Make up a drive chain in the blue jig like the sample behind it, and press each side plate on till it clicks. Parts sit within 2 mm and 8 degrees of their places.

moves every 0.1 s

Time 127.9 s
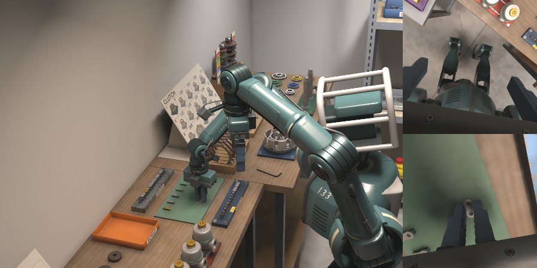C529 R486784638500600501587500450012e542687663 L516680537501600500495500600110e565651486

R500492500
R502483500
R510478500500498500500
R521480501500495500500
R533488501500492500500
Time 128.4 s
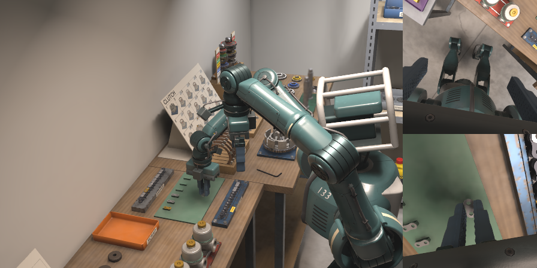C529 R491776638500600501588501453012e549683666 L516680537501600500495500600110e565651486

R541496501500490499500
R537500501500491499500
R528500501500493499500
R515500501
R505500500500499500500
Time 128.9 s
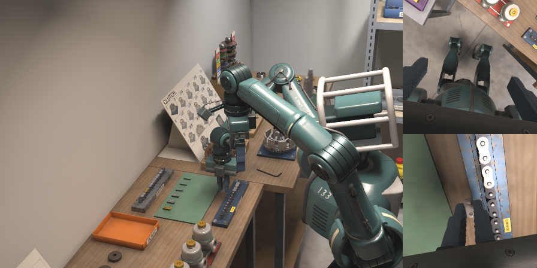C529 R507775639500600501594500466012e562683673 L516680537501600500495500600110e565651486

R500501500
hold
hold
hold
R503500498
R507500497
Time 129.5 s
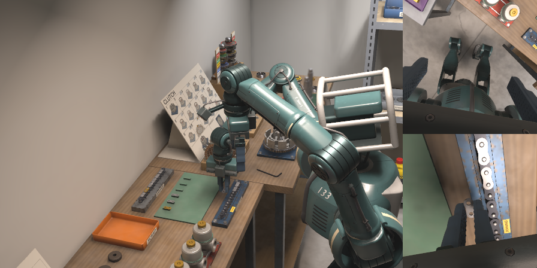C529 R508775639500600501594500466012e563683674 L516680537501600500495500600110e565651486

R512499496
R514500495
R512500495
R509501496
R505502498
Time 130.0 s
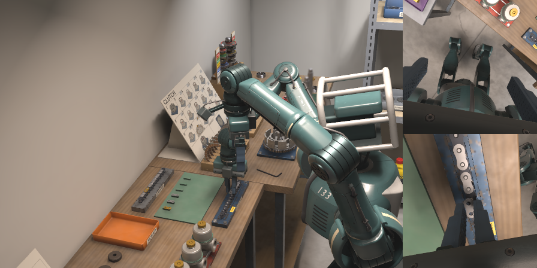C529 R513775637500600501594500466012e566683675 L516680537501600500495500600110e565651486

R502503500
R500504500
R500505500
hold
R500502500
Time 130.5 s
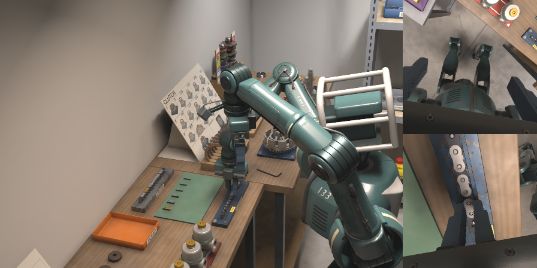C529 R514777637500600501594500466012e566684675 L516680537501600500495500600110e565651486

hold
hold
hold
R500500500500499500510
R500500500500499500507
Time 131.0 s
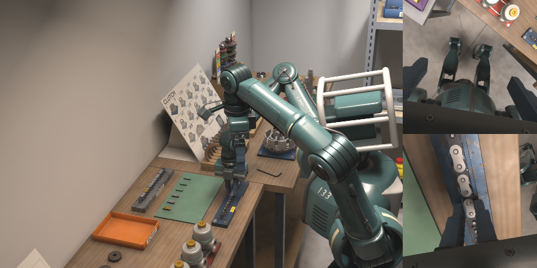C529 R514777637500600501594500467020e565684675 L516680537501600500495500600110e565651486

hold
hold
R500499500
R500495500500501500500
R500494500
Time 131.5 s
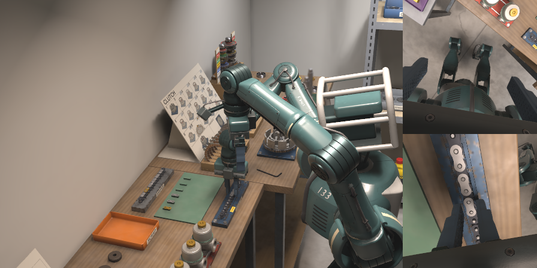C529 R514776637500600501594500466019e566683675 L516680537501600500495500600110e565651486

hold
hold
R500500500500500500490
hold
hold
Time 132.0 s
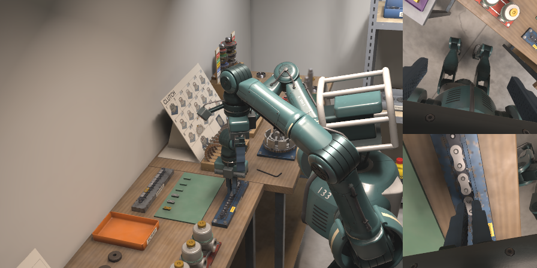C529 R514776637500600501594500466008e566683675 L516680537501600500495500600110e565651486

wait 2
R500503500
R501505500
R501508501
R501510501
R501512501
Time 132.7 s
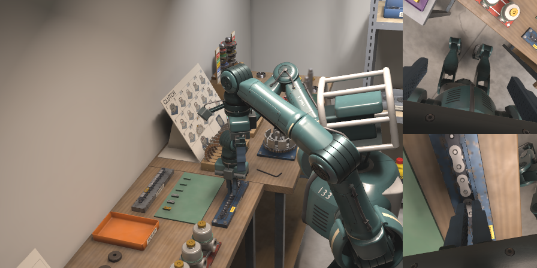C529 R514777637499600501594501466008e566684675 L516680537501600500495500600110e565650486

R502514501
hold
hold
R502510502
R502505502499500498514
R501499502
